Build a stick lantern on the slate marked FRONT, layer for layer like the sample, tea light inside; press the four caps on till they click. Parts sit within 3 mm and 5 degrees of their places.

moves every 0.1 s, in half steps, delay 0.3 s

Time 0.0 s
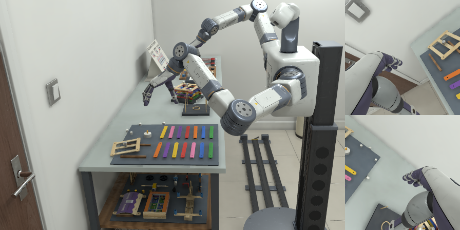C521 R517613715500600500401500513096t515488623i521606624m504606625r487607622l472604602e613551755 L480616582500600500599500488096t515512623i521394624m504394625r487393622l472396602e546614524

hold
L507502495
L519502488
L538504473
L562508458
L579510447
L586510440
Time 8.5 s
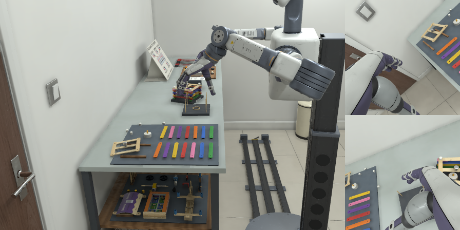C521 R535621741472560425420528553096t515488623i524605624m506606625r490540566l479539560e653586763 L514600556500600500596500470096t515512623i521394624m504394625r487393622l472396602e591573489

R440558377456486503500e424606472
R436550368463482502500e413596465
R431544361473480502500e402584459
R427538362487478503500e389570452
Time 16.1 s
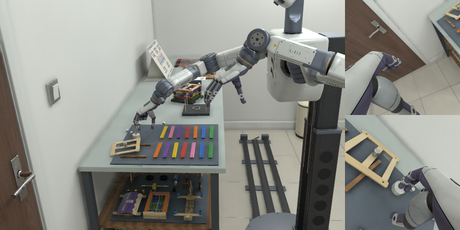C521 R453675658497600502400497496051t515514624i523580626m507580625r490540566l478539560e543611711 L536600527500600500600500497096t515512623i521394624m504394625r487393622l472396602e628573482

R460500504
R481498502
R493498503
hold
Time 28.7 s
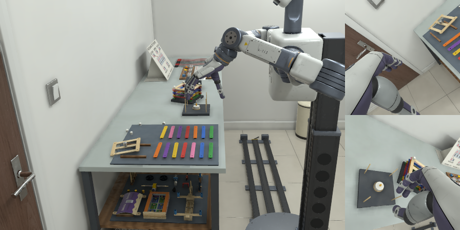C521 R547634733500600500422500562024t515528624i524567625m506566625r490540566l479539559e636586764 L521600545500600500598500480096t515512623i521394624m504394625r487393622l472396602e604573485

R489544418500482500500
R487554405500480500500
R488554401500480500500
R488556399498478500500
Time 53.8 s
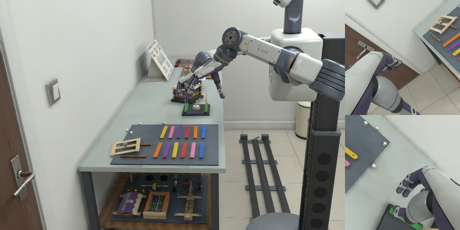C521 R508657717500600501400500509024t515528624i524566626m506567625r490540566l479539560e604600760 L521600545500600500598500480096t515512623i521394624m504394625r487393622l472396602e604574485

R499540387500502500500e432540453
R499540389500502500500e432542445
R498542391e437546440
R498544393e440546434
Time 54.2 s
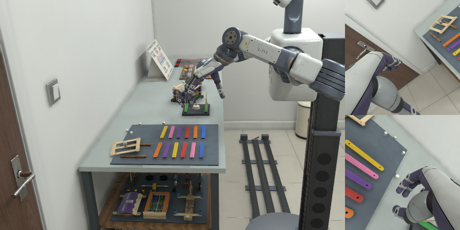C521 R508663694500600500401500510024t515528624i524566626m506567625r490540566l479539560e591608754 L521600545500600500598500480096t515512623i521394624m504394625r487393622l472396602e604574485

R497544399
R498540422498502500500
R500538453
R500528482
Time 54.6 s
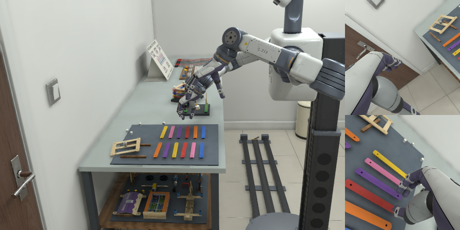C521 R508672671500600500401500511024t515528624i524566626m506567625r490540566l479539560e578617741 L521600545500600500598500480096t515512623i521394624m504394625r487393622l472396602e604573485

R500514498
R500504500
hold
hold
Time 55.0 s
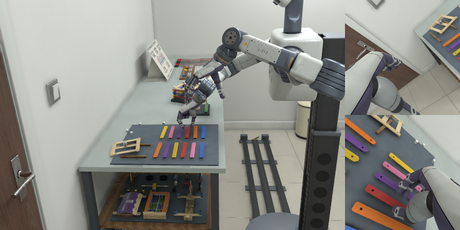C521 R507679663500600500401500512024t515528624i524566626m506567625r490540566l479539560e573624733 L521600545500600500598500480096t515512623i521394624m504394625r487393622l472396602e604573485

R500512498
R500524498500498500500
R502530500
R500528502
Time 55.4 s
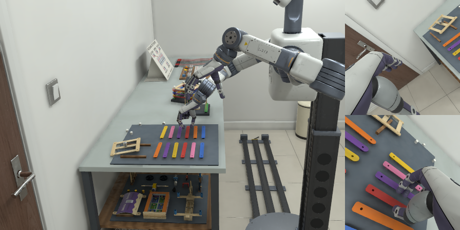C521 R507679663500600500401500512024t515528624i524566626m506567625r490540566l479539560e573624733 L521600545500600500598500480096t515512623i521394624m504394625r487393622l472396602e604573485

R500524500
R500518498
R500508500e498498500
hold
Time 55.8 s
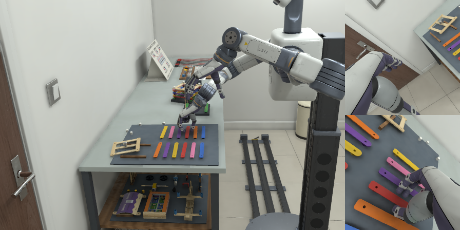C521 R507685663500600500401500511024t515528624i524566626m506567625r490540566l479539560e574626732 L521600545500600500598500480096t515512623i521394624m504394625r487393622l472396602e604573485

hold
Rt500505500i500494500m500495500
hold
Rt500505500i500494500
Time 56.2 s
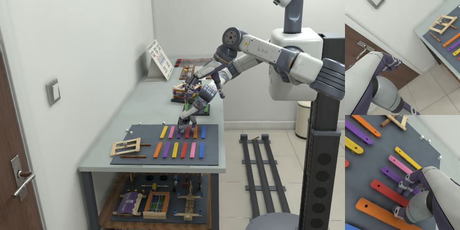C521 R507687662500600500401500511024t515528624i524566626m506567625r490540566l479539560e574627732 L521600545500600500598500480096t515512623i521394624m504394625r487393622l472396602e604573485

Rt500505500i500494500m500495500
Rt500501500i500498500m500499500
Rt500504499i499498499r500500499l500500499
Rr500501498l500500498
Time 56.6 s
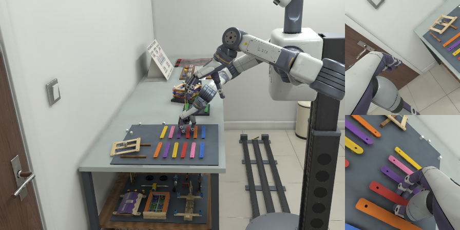C521 R507687662500600500401500511016t515531625i524561626m506562625r490540566l479539560e574627732 L521600545500600500598500480096t515512623i521394624m504394625r487393622l472396602e604573485

R500500500
R500498500t501503499m500499499r500501498l501500498
R500494500
hold
R500496500
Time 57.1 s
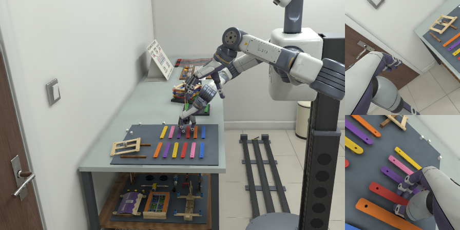C521 R507687662500600500401500511015t515531625i524561626m507563626r490541564l478539558e574627732 L521600545500600500598500480096t515512623i521394624m504394625r487393622l472396602e604573485

hold
hold
hold
R500486502
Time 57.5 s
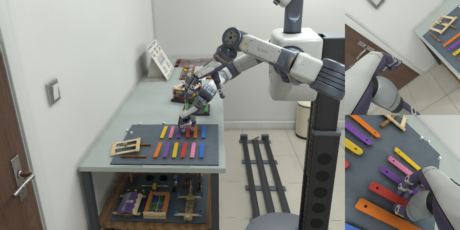C521 R507686662500600500401500511016t515531625i524561626m507562625r491541563l479539557e574626732 L521600545500600500598500480096t515512623i521394624m504394625r487393622l472396602e604573485

R499468504
R503444515500494500500
R506432528500488500500
R510436549500476500500e528446559
R513450564500466500500e545442569
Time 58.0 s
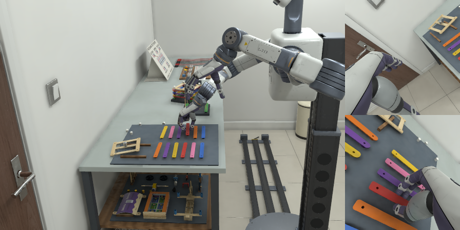C521 R507681663500600500401500511016t515531625i524561626m507562625r491541563l479539557e574625733 L521600545500600500598500480096t515512623i521394624m504394625r487393622l472396602e604573485

R515460575500462500500e559440572
R516464577500462500500
R516466579500462500500
R516466579500460500500
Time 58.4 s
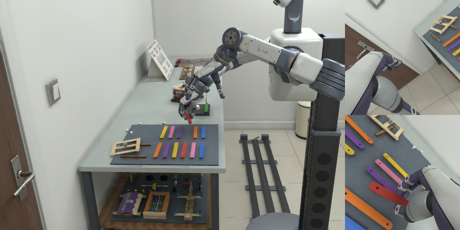C521 R510669674500600500400500492016t515531625i524561626m507562625r491541563l479539557e579616743 L521600545500600500598500480096t515512623i521394624m504394625r487393622l472396602e604573485

R516468581500460500500
R517472583500460500500
R517476583500462500500
R518478581500462498500
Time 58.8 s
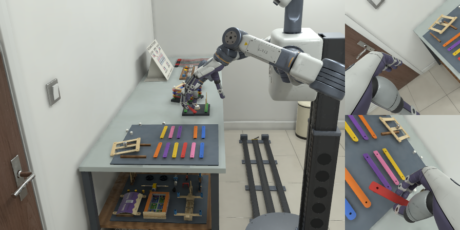C521 R513662690500600500406500465016t515531625i524561626m507562625r491541563l479539557e592605755 L521600545500600500598500480096t515512623i521394624m504394625r487393622l472396602e604573485

R516484581500462498500
R515486583500460500500
R517492583500460500500
R517494585500460500500
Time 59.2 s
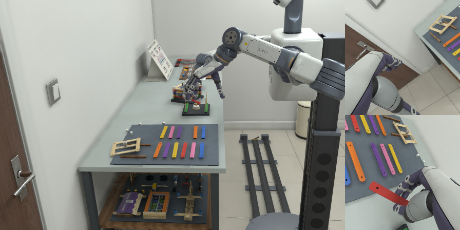C521 R517657707500600500419501442016t515531625i524561626m507562625r491541563l479539557e605597761 L521600545500600500598500480096t515512623i521394624m504394625r487393622l472396602e604573485

R519496586500460500500
R517496585500460500500e504496501
R517494583500460500500e496498499
R517494583500460500500e488498498
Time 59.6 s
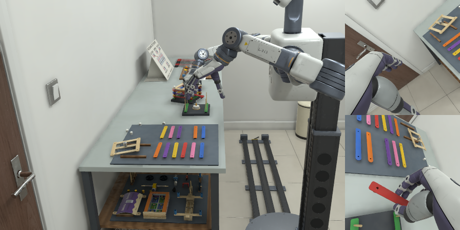C521 R520655724500600500438500422016t515531625i524561626m507562625r491541563l479539557e611596763 L521600545500600500598500480096t515512623i521394624m504394625r487393622l472396602e604573485

R517496585500460500500
R517498585500462498500
R516500579500464498500
R513504566502466500500
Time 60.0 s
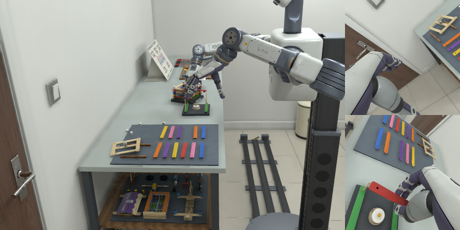C521 R524654741500600500462500408016t515531625i524561626m507562625r491541563l479539557e610596763 L521600545500600500598500480096t515512623i521394624m504394625r487393622l472396602e604573485

R507516542502478500500
R505524524
R502520509
hold
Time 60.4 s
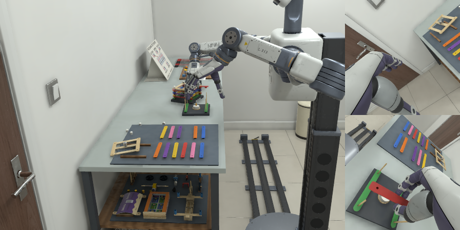C521 R527655756500600499485499401016t515531625i524561626m507562625r491541563l479539557e604597761 L521600545500600500598500480096t515512623i521394624m504394625r487393622l472396602e604573485

hold
hold
R501508504500504498500
R502516509503508496500
R503520507
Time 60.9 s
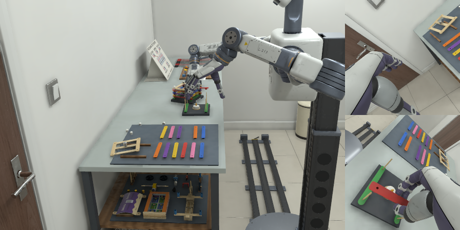C521 R527658758500600500487500401016t515531625i524561626m507562625r491541563l479539557e603598760 L521600545500600500598500480096t515512623i521394624m504394625r487393622l472396602e604573485

R502516502500504500500
R500512500t499503499
R500508500
hold
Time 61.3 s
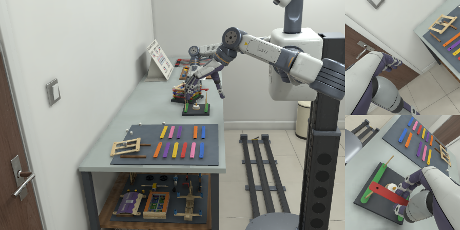C521 R528661760502600501483501401016t515531625i524561626m507562625r491541563l479539557e603599760 L521600545500600500598500480096t515512623i521394624m504394625r487393622l472396602e604573485

hold
hold
R500500498500502500500
R500500498500504500500
R502502500500504500500t501503500
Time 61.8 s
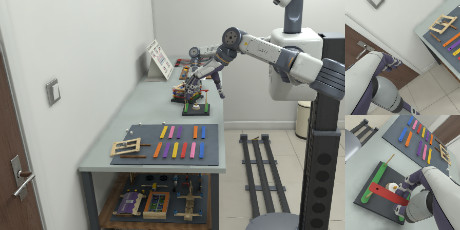C521 R528662760501600501482501402016t514531624i524561626m507562625r491541563l479539557e603600760 L521600545500600500598500480096t515512623i521394624m504394625r487393622l472396602e604573485

hold
R500506500
R500506500
R500508500
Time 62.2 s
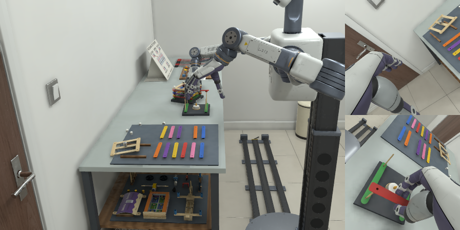C521 R528662759501600501480501402016t514531625i524561626m507562625r491541563l479539557e603599760 L521600545500600500598500480096t515512623i521394624m504394625r487393622l472396602e604573485

R500508500
hold
hold
hold
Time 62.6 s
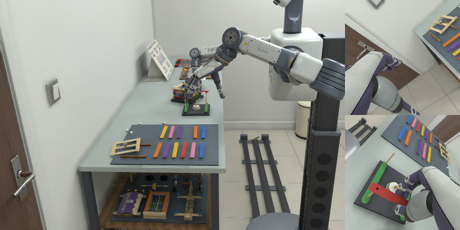C521 R528664759501600501480501402016t514531625i524561626m507562625r491541563l479539557e603600760 L521600545500600500598500480096t515512623i521394624m504394625r487393622l472396602e604573485

R500512500t502504499
R500526500e492500498
R500544500e489510496
R500556500
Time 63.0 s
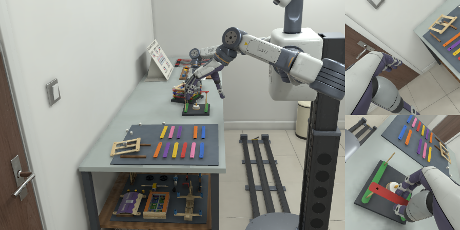C521 R528664759501600501480501402016t514531625i524561626m507562625r491541563l479539557e603600760 L521600545500600500598500480096t515512623i521394624m504394625r487393622l472396602e604573485

R500560498
R500552500
R500540500t500503499i500498499m500499500
R500524500i500499500
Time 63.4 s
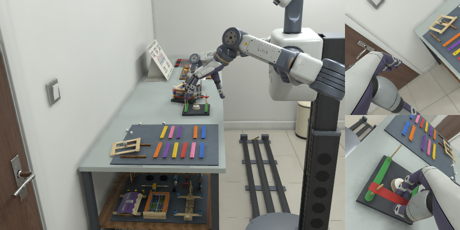C521 R528674759502600501480501402016t515531625i524561626m507562625r491541563l479539557e601602759 L521600545500600500598500480096t515512623i521394624m504394625r487393622l472396602e604573485

R500512500t499498500i500501500m500501500
Rt499495500i500505500m500503500r499500502l500500502
R500500500t500493500i500507500m500505500r500499503
Rt500494501r500500502
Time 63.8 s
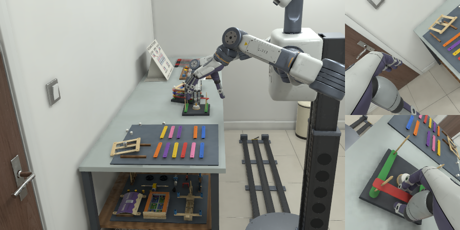C521 R528681759501600501480501402010t516535624i523559625m507561625r491541563l479539557e599606758 L521600545500600500598500480096t515512623i521394624m504394625r487393622l472396602e604573485

Rr500500501l500500501
Rr500500501l500500501
hold
hold
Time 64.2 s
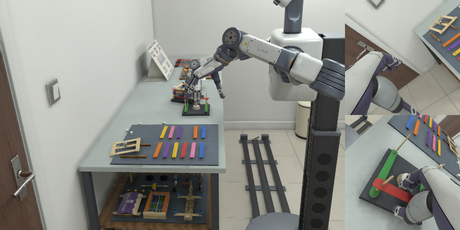C521 R528681759501600501480501402024t515527625i523566625m507566625r490541565l479539559e599607757 L521600545500600500598500480096t515512623i521394624m504394625r487393622l472396602e604573485

R500486500500498500500
R500470500500496502500
R500458500500494502500
R500456500500492502500t500502499i500501500
R494460501t500507499i500499500m500499500r500500499l500500499
R487470503498494500500t500505499i500496500m500496500r499500500l501500500
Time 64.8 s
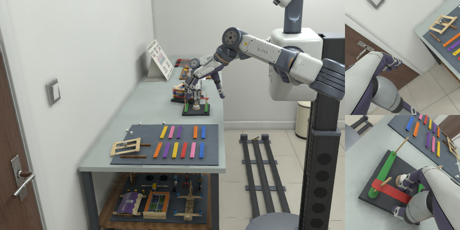C521 R528678759501600501482501402024t515527625i523566625m507566625r490540566l479539560e600606758 L521600545500600500598500480096t515512623i521394624m504394625r487393622l472396602e604573485

R479484504t500504500l501500500
R472494504t500503500i500496500m500496500l500500501
R470498506i500496500m500496500
R471498504t500503500i500496500m500496500
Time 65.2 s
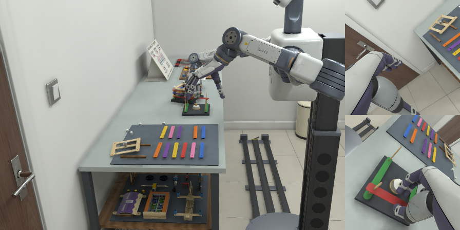C521 R527670760500600500486500401018t515532624i523565625m507565625r490540566l479539559e600603758 L521600545500600500598500480096t515512623i521394624m504394625r487393622l472396602e604573485

R472500504t500503500i500496500m500496500r501500500e465496482
R475500503t500503500i500496500m500496500
R483506503t500503500i500496500m500496500
R494514501t500503500i500495500m500496500
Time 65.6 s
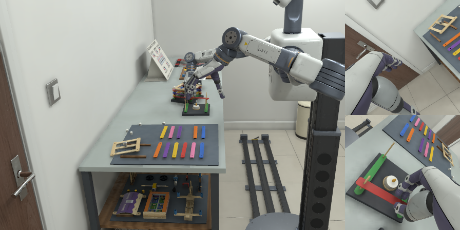C521 R521669761500600500487500401010t515535624i523560625m507560625r489540566l478539560e592604755 L521600545500600500598500480096t515512623i521394624m504394625r487393622l472396602e604573485

R500514500t500503500i500495500m500495500
R502508500t500503500i500495500m500495500
R500492502t500504500i500497500
R500480500t500502500i500499500m499500500
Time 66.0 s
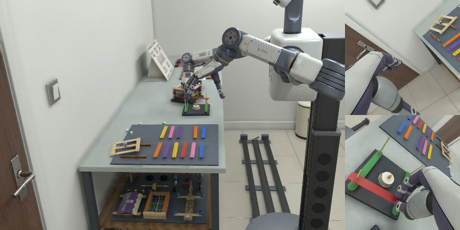C521 R518671761500600500487500401002t515538624i524555625m507555625r490540566l479539560e587604753 L521600545500600500598500480096t515512623i521394624m504394625r487393622l472396602e604573485

R500482500t500504499i499497499m499498499r500500499l500500499
Rt500509497i499495498m499495498r500500497l501500497
R500498500t501511496i498493498m500493498
Rt500503499i500498499m500498499r500500497l501501497
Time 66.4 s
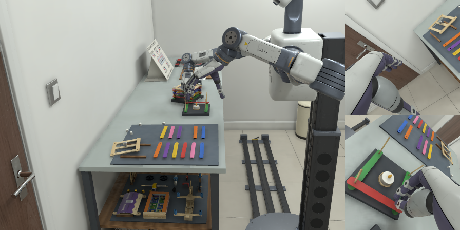C521 R518670761500600500487500401000t515541624i524551626m506551625r490540566l479539560e587604753 L521600545500600500598500480096t515512623i521394624m504394625r487393622l472396602e604573485

Rr500500497l500500497
R500492500m500499499l500500498
R500476500t500505499r499501498l500501499
R499448496t501504499i500501500l500501500
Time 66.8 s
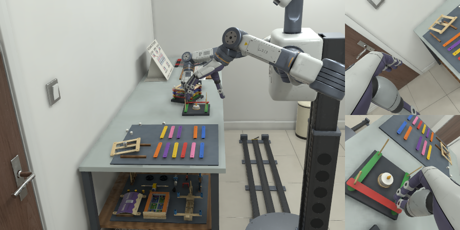C521 R518669761500600500487500401000t515542624i524550626m506549625r491540563l479539557e588603753 L521600545500600500598500480096t515512623i521394624m504394625r487393622l472396602e604573485

R499422487500502500500t500502499i500504500m500502500r500500502l500500502
R497424465502510500500t500498500i500504500m500506501r500501503l500498503
R492456429502522500500t500497500i501507501m500507501r500501503e548478524
R490488400500532500500t501497500i501508501r500500502l500499502e548486522
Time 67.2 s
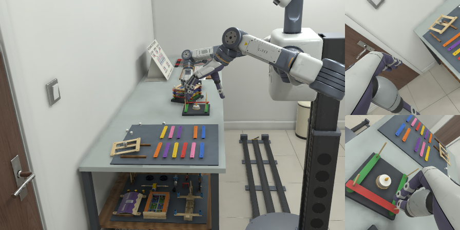C521 R518664761500600500487500401000t515540625i523548625m506550625r490541561l479540555e589601754 L521600545500600500598500480096t515512623i521394624m504394625r487393622l472396602e604573485

R489504385498536500500t501498500i500504499m500503500r500500502
R488510381498536500500t500498500i500506500m500502500l501501501
R486512381498534502500t500499500i501506499r500499501
R488510383498530502500t500498500i501507500m500502500r500499501
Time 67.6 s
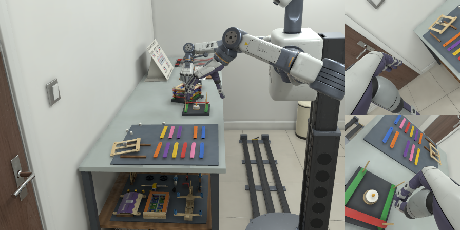C521 R516654748500600501474501404001t515538625i523550626m506556626r490542564l478538558e597597759 L521600545500600500598500480096t515512623i521394624m504394625r487393622l472396602e604573485

R487510385498530500500t500499500l500500501
R489510398500532500500t500498500i500503500m500502500e488494498
R491508418500536502500
R491510425500536502500t500498500
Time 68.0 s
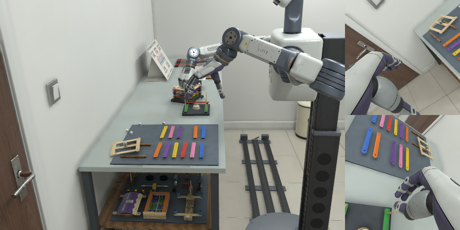C521 R514655724500600500452500412007t515536625i524557625m506558626r490541566l479539559e601597760 L521600545500600500598500480096t515512623i521394624m504394625r487393622l472396602e604573485

R491516408498534500500
R488520393498530500500i500501500m500501500
R487522387498530500500t500499500
R488522383500532500500t500498500i500502500m500502500
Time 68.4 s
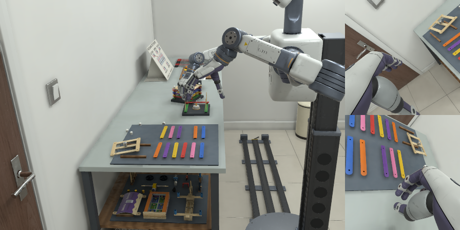C521 R511658706500600501433500426011t515534625i524560625m506560626r490540566l479539560e599597759 L521600545500600500598500480096t515512623i521394624m504394625r487393622l472396602e603574485

R487522385500536500500
R487520387500536500500i500502500m500502500
R487520387500538500500
R487520387500536502500t500499500i500502500m500502500e425544421
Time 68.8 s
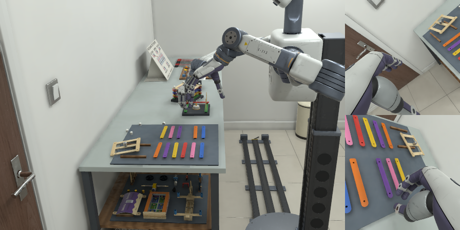C521 R509662683500600500418500442014t515532625i524561625m506561626r490540566l479539560e587600754 L521600545500600500598500480096t515512623i521394624m504394625r487393622l472396602e603574485

R487522385500536502500e425544409
R487522387500536500500t500498500i500502500m500502500e429544399
R487524387500536500500e436546388
R487522387500536500500t501498500e444540380
